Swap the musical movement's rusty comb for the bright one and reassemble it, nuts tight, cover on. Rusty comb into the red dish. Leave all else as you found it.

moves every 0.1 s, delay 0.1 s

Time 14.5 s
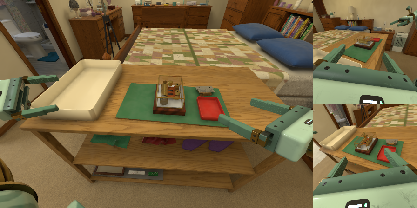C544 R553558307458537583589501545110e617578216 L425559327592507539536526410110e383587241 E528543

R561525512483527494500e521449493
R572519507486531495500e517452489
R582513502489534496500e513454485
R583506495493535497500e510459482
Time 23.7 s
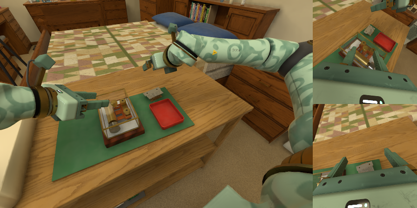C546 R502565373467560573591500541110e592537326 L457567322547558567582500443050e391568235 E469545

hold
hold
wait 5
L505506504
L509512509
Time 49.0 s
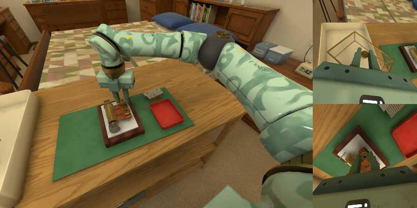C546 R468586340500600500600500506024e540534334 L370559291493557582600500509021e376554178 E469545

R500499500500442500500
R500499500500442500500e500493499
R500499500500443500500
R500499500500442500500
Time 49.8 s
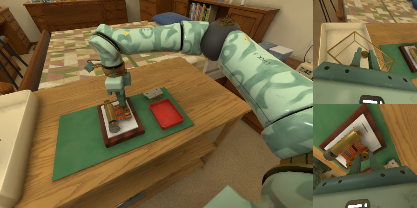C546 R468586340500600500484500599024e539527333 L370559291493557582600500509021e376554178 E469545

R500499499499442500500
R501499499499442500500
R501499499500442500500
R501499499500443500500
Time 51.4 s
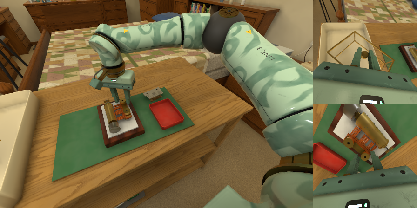C546 R468586340500600500403500525035e539523332 L370559291493557582600500509021e376554178 E469545

R500499499500557500500
R501499499500558500500
R501499499500557500500
R501500500501557500500
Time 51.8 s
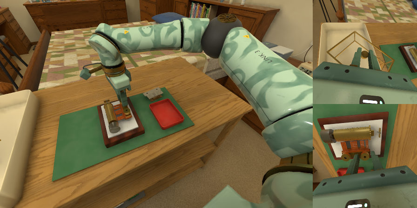C546 R468586340500600499454500589035e539526332 L370559291493557582600500509021e376554178 E469545

R500499500501557500500
R500500499500557500500
R500499499500558500500
R501499499500557500500
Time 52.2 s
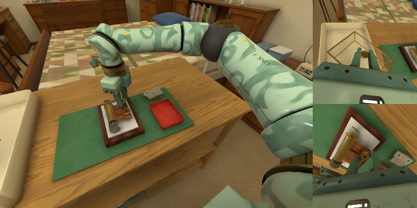C546 R468586340500600500535500594035e540529333 L370559291493557582600500509021e376554178 E469545

R501499500500558500500e501513502
R500500500500558500500
R500500500500557500500
R500499499501557500500
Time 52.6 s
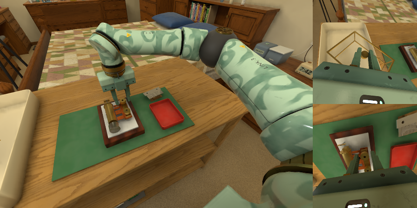C546 R468586339500600499593500537035e540533333 L370559291493557582600500509021e376553178 E469545

R501499499501557500500
R501499499500558500500
R501500499500558500500
R500500499500557500500
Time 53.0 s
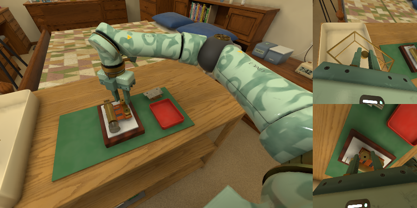C546 R468586339500600500590500456035e540537334 L370559291493557582600500509021e376553178 E469545

R500499499500554500500
R500499500500541500500
R501500500500521500478
R501500499500489500500
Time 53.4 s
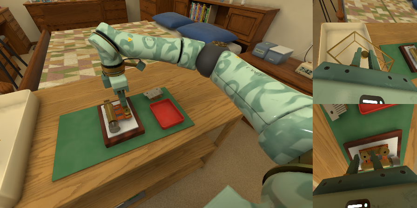C546 R468586339500600500537500407035e539541333 L370559291493557582600500509021e376553178 E469545

R501499499500460500500
R501499499500444500500
R501499499500442500500
R501499500500442500500
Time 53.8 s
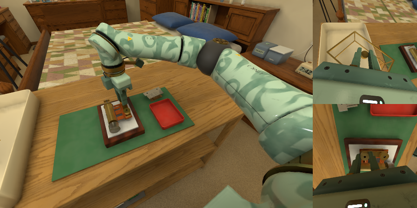C546 R468586339500600500571500430024e540538334 L370559291493557582600500509021e376553178 E469545

R501499500500442500500
R501499500500442500500
R501499500500442500500
R500499500500443500500
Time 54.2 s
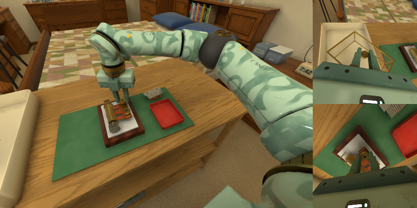C546 R468586339500600500600500507024e540533333 L370559291493557582600500509021e376553178 E469545

R500499500500443500500
R500499500500443500500
R501499500500442500500
R501499500500442500500
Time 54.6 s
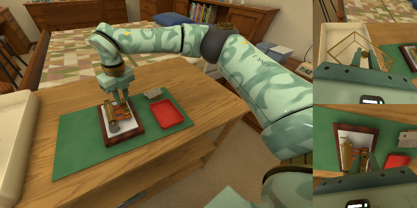C546 R468586339500600499563500578024e540529333 L370559291493557582600500509021e376553178 E469545

R501499499500443500500e500496499
R500499499500443500500
R500499499500443500500
R500499499500442500500
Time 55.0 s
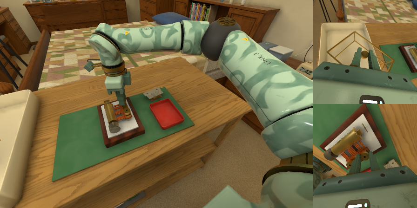C546 R468586339500600500484500599024e539527333 L370559291493557582600500509021e376553178 E469545

R501499499500442500500
R501499499500442500500
R501499499500442500500
R501499499500442500500
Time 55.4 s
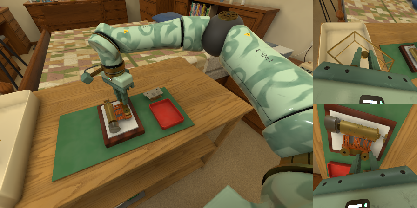C546 R468586340500600500416500554024e539524332 L370559291493557582600500509021e376553178 E469545

R501499499499445500500
R501499499499459500500
R501499499500475500500
R501499499500489500500
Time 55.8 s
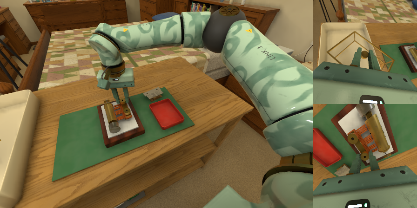C546 R468586340500600500402500483024e539522331 L370559291493557582600500509021e376553178 E469545

R501499499500497500500
hold
hold
R501499499500523500511
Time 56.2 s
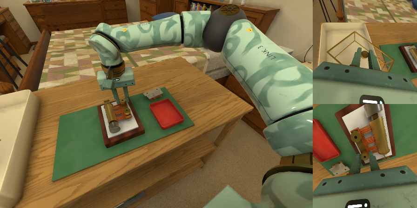C546 R468586340500600500404500473024e539522331 L370559291493557582600500509021e376553178 E469545

R501499499500546500500
R501499500500557500500
R500499500500558500500
R500499500500558500500
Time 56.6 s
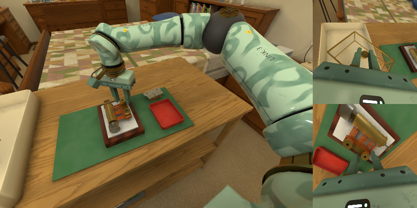C546 R468586340500600500406500535035e539523332 L370559291493557582600500509021e376553178 E469545

R500500499501557500500
R501500499501558500500
R501499500500558500500
R501499500500558501500e502512503
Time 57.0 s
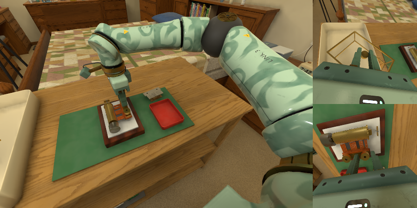C546 R468586340501600500463500593035e539525332 L370559291493557582600500509021e376553178 E469545

R500500499500557500500
R500500499500558500500
R500498500501557500500
R501499499501558500500
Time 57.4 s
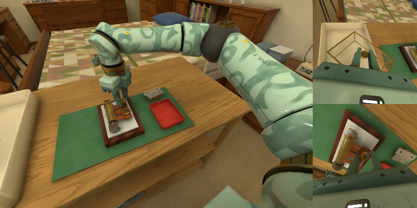C546 R468586339500600499544501590035e540529333 L370559291493557582600500509021e376553178 E469545

R501500499500557500500
R500500500500557500500
R500499500500558500500
R500499499500557500500
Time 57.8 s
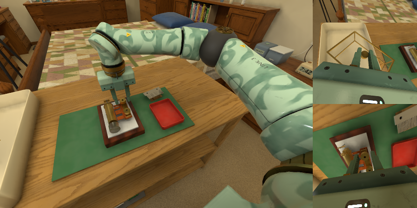C546 R468586339500600500596500527035e540532333 L370559291493557582600500509021e376553178 E469545

R501499499500557500500
R501500499500557500500
R501499500501558500500
R500499500500558500500
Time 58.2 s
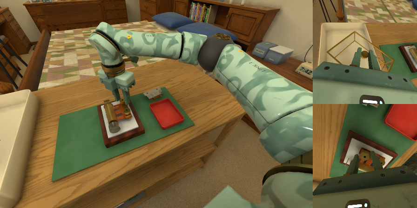C546 R468586339500600500585500447035e540536334 L370559291493557582600500509021e376553178 E469545

R500499499500555500500
R500500499500540500500
R501500499500521500478
R501499499500488500500
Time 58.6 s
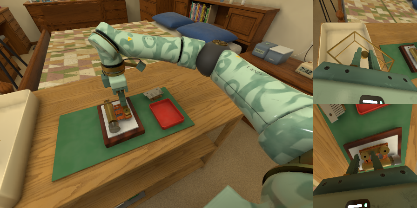C546 R468586339500600500533500406035e539540333 L370559291493557582600500509021e376553178 E469545

R501499500500459500500
R500499499500445500500e500492500
R501499499500443500500
R501499499500442500500
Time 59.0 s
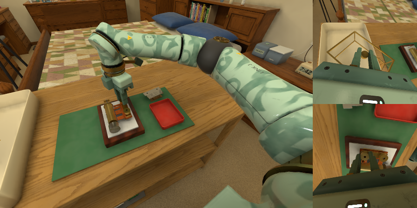C546 R468586339500600500579500438023e540538334 L370559291493557582600500509021e376553178 E469545

R501499500500443500500
R501499500500442500500
R501499500501443500500
R500499500501443500500
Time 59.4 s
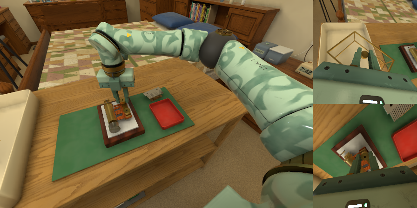C546 R468586339500600500599500517023e540534333 L370559291493557582600500509021e376553178 E469545

R500499500500443500500
R501499499500442500500
R501499500500442500500
R501499500500443500500
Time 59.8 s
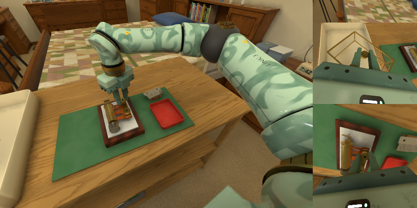C546 R468585339500600500554500584023e540529333 L370559291493557582600500509021e376553178 E469545

R501499499500443500500
R501499499500442500500
R501499499500443500500
R501499499500442500500
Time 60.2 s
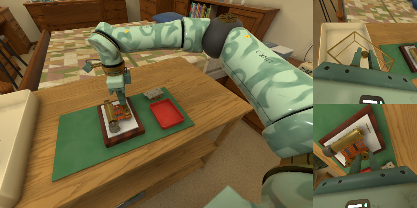C546 R468585339500600500473500596023e540526332 L370559291493557582600500509021e376553178 E469545

R501499499500442500500
R501499499500443500500
R501499499500442500500
R501499499500443500500
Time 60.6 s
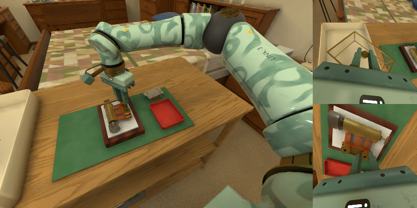C546 R468585339500600500411500545023e539523332 L370559291493557582600500509021e376553178 E469545

R501499500500445500500
R501499499500459500500
R501499499500475500500
R501499499500489500500
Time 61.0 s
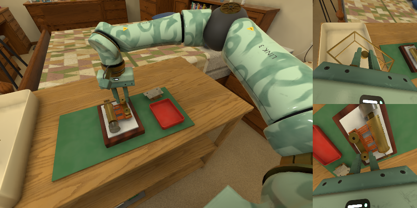C546 R468585339500600500402500479023e539521331 L370559291493557582600500509021e376553178 E469545

hold
hold
R501499499500523500512
R501499499500546500500
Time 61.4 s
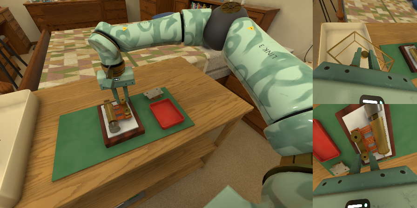C546 R468585339500600500403500475023e539521331 L370559291493557582600500509021e376553178 E469545

R501499500500557500500
R500499500500558500500e501509502
R500500500500558500500
R501500500500558500500
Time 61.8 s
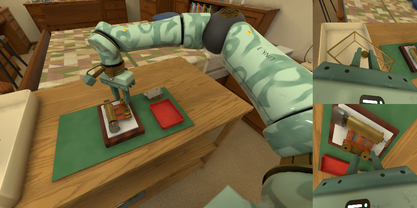C546 R468585339500600500415500553035e539523332 L370559291493557582600500509021e376553178 E469545

R501499499501558500500
R500499499501558500500
R500499499500558500500
R500500500500557501500
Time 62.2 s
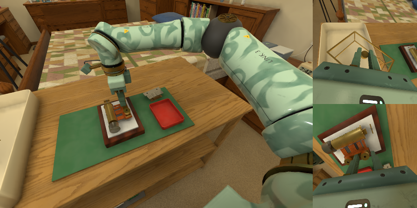C546 R468585339500600500484500599035e539526332 L370559291493557582600500509021e376553178 E469545

R501499500501557500500
R501499499500558500500
R500499499500558500500
R500500499500554500500
